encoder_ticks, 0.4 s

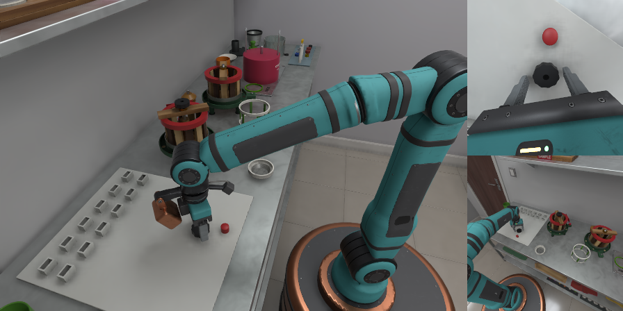R joints 11 -5 116 0 69 -18, 577 -99 853, 0 0 -100, -12 99 0, 68. Base. Camera 600 414 1499, -18 -76 -62, -97 25 -2
2171,1995,3368,2048,2829,1844,68,0,0,2048

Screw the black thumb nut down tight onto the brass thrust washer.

2171,1997,3374,2048,2820,1844,68,0,0,2048
